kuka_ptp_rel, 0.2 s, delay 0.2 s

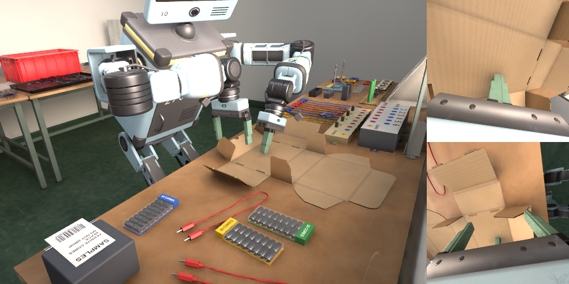R joints 126 29 -90 122 -94 92 2, 426 -81 90, 13 -2 -99, -99 -1 -13, 110. L joints 125 34 -105 112 -90 51 -103, 462 36 16, 2 -43 -90, -1 -90 43, 0. Torso joints 306. Base. Camera 978 -711 445, -65 64 -40, 71 70 -5

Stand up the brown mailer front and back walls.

R: PTP_REL {A1 -0.62, A2 -0.92, A3 -0.22, A4 -5.44, A5 -0.82, A6 -0.63, A7 -4.42}
R: GRIP(109.8)
L: PTP_REL {A1 1.37, A2 0.18, A3 0.41, A4 1.70, A5 -1.22, A6 0.52, A7 2.66}
